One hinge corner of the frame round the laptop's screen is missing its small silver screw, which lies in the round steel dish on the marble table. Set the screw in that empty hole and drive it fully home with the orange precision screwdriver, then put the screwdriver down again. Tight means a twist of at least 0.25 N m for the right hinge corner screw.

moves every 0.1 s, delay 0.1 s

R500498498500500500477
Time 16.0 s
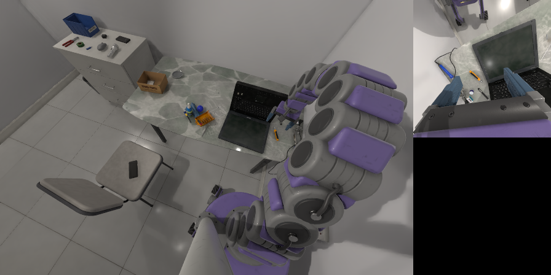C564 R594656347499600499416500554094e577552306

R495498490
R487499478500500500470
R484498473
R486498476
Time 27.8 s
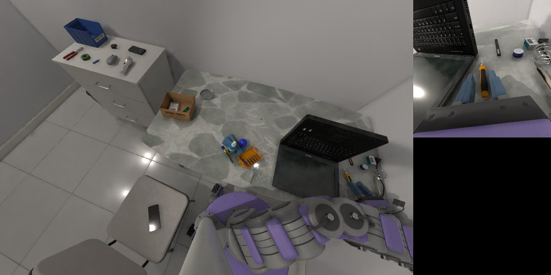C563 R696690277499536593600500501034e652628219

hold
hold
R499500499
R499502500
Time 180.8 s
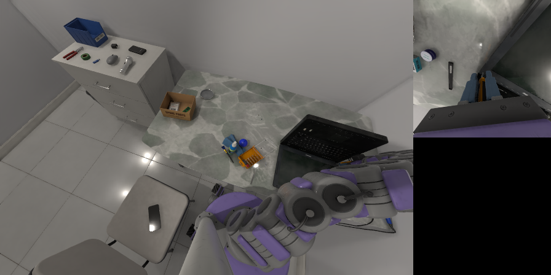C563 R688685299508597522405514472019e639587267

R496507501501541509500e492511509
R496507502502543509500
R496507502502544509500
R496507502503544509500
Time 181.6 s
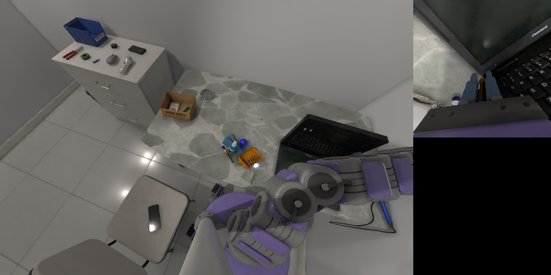C563 R686685300508598521438489577019e634590271

R498501500500506502500
R499500499498488498500
R500500498496474495500
R501500498496465493500
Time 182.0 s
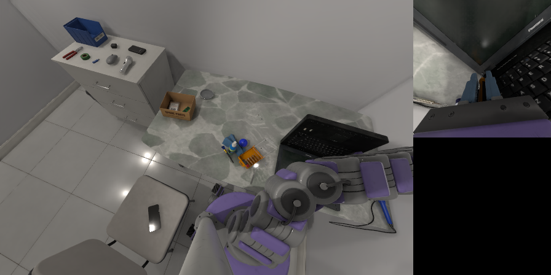C563 R685684300507598520436489576019e633590271

R502500498496461492500
R502500498496459492500
R502500498496458492500
R502500499497458492500
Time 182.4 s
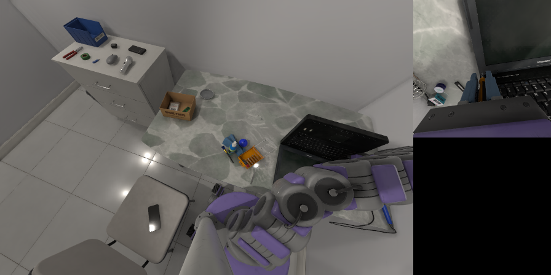C564 R686684299507598519404502528019e636588270

R502500500498459491500
R502500500499462490500
R502500499501467491500
R501500499501479494500
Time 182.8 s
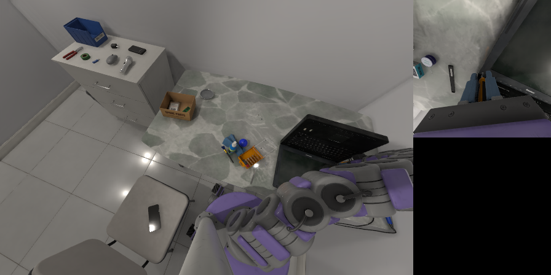C563 R687684299509597522406515471019e638586268

hold
hold
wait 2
R499503501
R500506501499503501500
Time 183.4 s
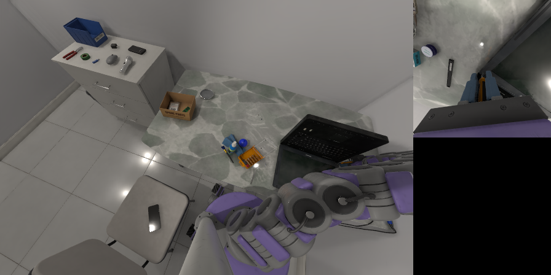C563 R688685299509597524411519459019e638586266

R499507502499515504500
R498507502498528507500
R497507502499536509500
R497507502501540509500e494511511
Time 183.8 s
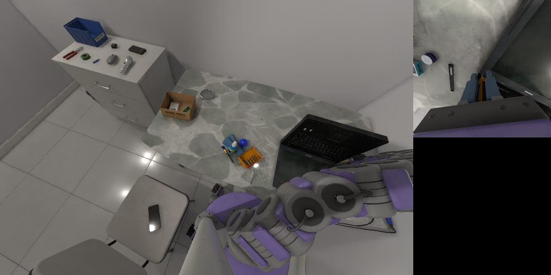C563 R688685299508597521403513478019e639587268

R497507501502543509500
R496507502503544509500
R497507502503544509500
R497507502503542509500
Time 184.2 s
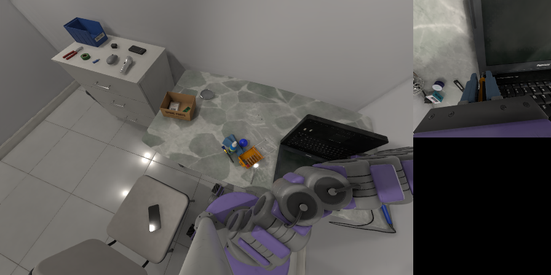C563 R687685299508598520407500537019e636589270

R497507503504540509500
R497507502504535507500
R498504501502522505500
R499501500501507502500
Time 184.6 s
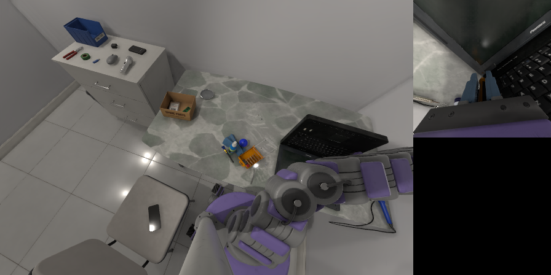C563 R686685300508597521442488581019e633591271

R500501499498488499500e501502502
R500500498496473495500
R501501498495465493500
R501501498496462492500
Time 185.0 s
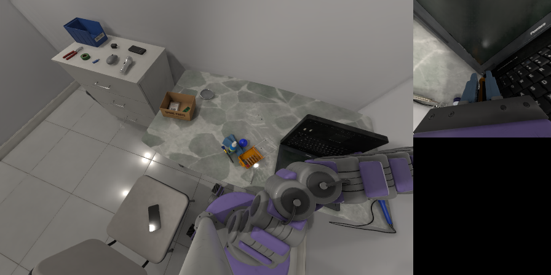C564 R685685299507598520431490572019e633590271

R502500498496459492500
R502500498496457492500
R502500499497458492500
R502500500497459491500
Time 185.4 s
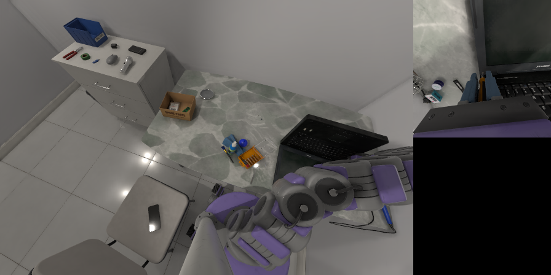C564 R686685299507598519402504520019e636588269

R502501500499462490500
R502501500501467491500
R501501499501480494500
R500501500500492498500
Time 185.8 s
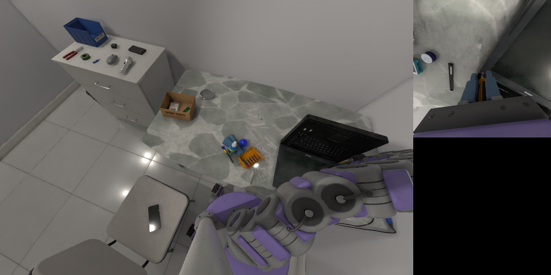C563 R688685299509597523408517466019e638586267

hold
R499500500499500500500
hold
hold
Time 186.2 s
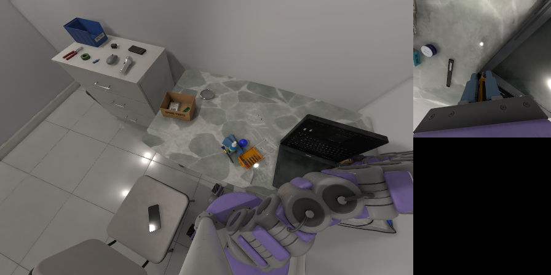C563 R688685299509597524411518459019e638586266

R499504501
R500507501499503500500
R499507502499515504500
R498507502498528508500
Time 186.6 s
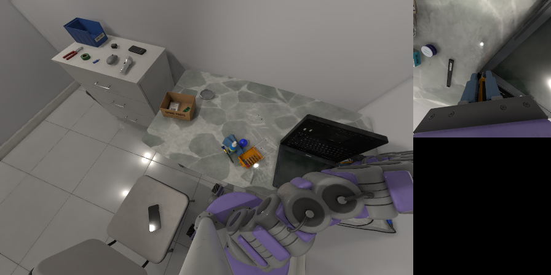C563 R688685299509597524410519460019e639587266

R497507502499537509500
R497507501501541509500e494511510
R497508501502543510500
R496507502503544510500
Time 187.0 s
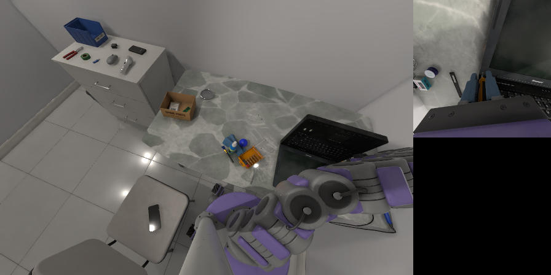C563 R687685299508598520400507507019e638588269

R496507502503543509500
R497507502503542509500
R497507503503540509500
R497507503504535507500
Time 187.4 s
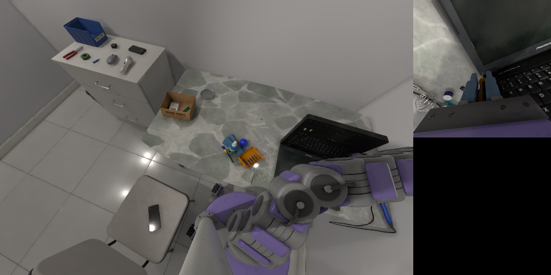C563 R686685300507598520423493563019e635590271

R498507502503522504500
R499507502501509502500
hold
hold
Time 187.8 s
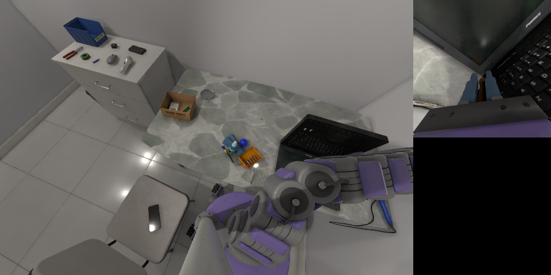C563 R686685300508597521447486584019e633591272

R499504501
R499501500500499501500
R500501499498487498500
R501501498496473495500
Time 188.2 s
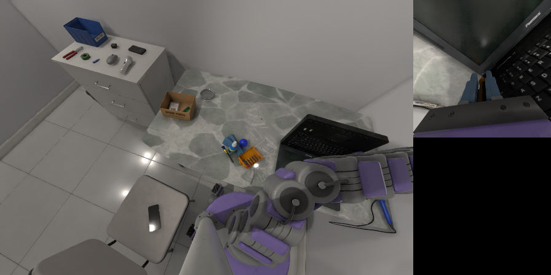C563 R685684300508597521447486584019e633591271

R501501498495465493500
R502501498496461492500
R502501498496459492500
R502501498496458492500
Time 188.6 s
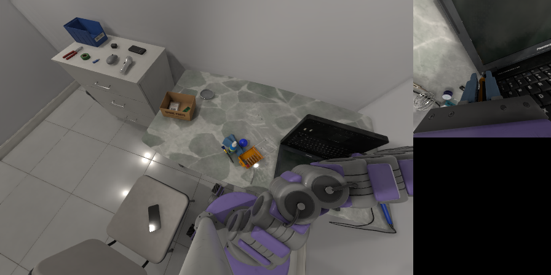C563 R686685299508598519413497549019e635588270

R502501499496458492500
R502501500497459491500
R502501500499462490500
R502501499501467491500
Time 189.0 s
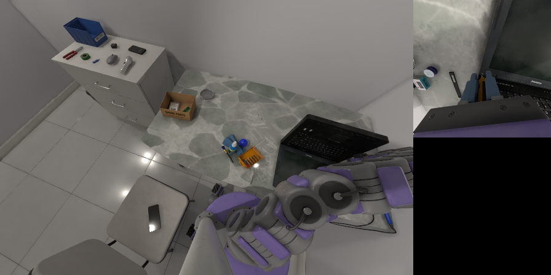C563 R687684299508598520401510490019e638587269

R501501499501479495500
hold
R499501500499499499500
hold
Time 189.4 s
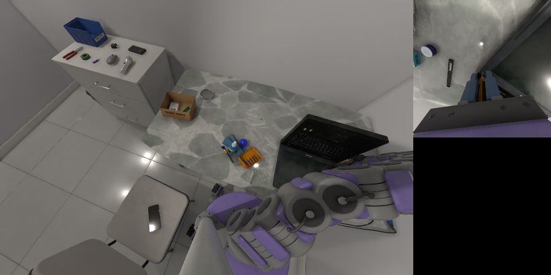C563 R688685299509597524410518459019e639586266

hold
R500504501
R500507501499502501500
R499507502498514504500
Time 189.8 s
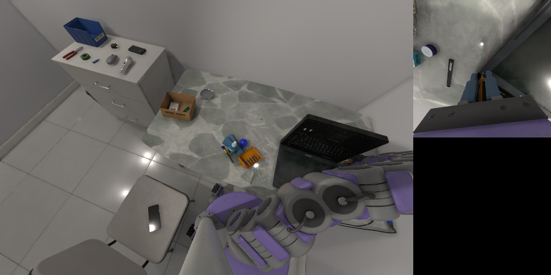C563 R688685299509597524411519459019e639586266

R498507502498528507500
R497507502499537509500e496510514
R497507501501541509500e493512511
R497507501502543509500
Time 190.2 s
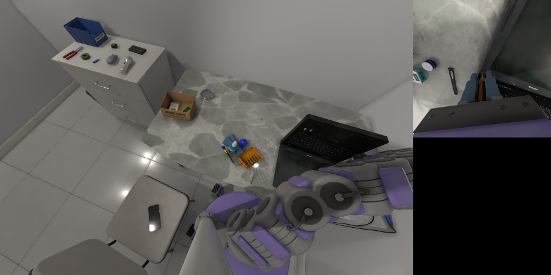C563 R688685299508598520401510492019e638587269

R497507501503544509500
R497507502503543509500
R497507502503542509500
R497507502504540509500
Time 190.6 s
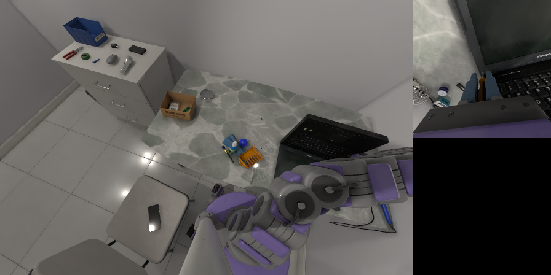C563 R687685300508598520414496551019e635589271

R498507502504535507500
R498504501502522505500
R499501500500507502500
R500500499498489498500
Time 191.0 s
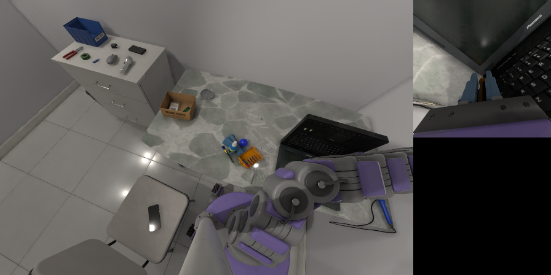C563 R686684300508597521446486583019e633591272

R501500498496474495500
R501500498496465493500
R501500498496461492500
R502500498496459492500
